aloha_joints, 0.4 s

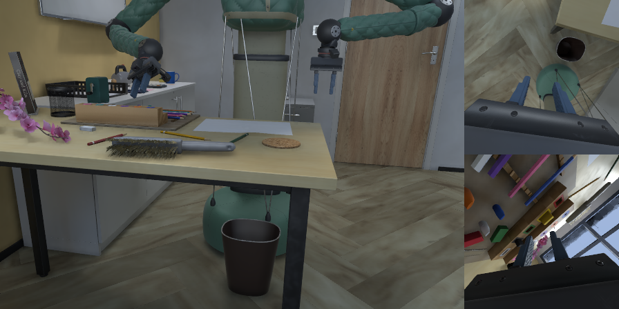R joints 4 52 -37 116 1 -45 -91, 664 -317 840, 78 10 -62, 24 86 44, 33. L joints 8 64 -53 134 41 -82 63, 382 291 842, 0 0 -100, 0 -100 0, 46. Torso joints 857. Base. Camera 1739 190 958, -95 -17 -27, -18 98 2
[0.144, 1.117, -0.920, 2.347, 0.720, -1.427, 1.093, 0.41, 0.061, 0.909, -0.651, 2.019, 0.024, -0.782, -1.583, 0.30, 0.857, 0.000, 0.000, 0.000]

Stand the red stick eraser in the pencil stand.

[0.144, 1.115, -0.920, 2.345, 0.720, -1.427, 1.092, 0.41, -0.071, 0.959, -0.467, 2.010, 0.400, -0.638, -1.223, 0.30, 0.858, 0.000, 0.000, 0.000]
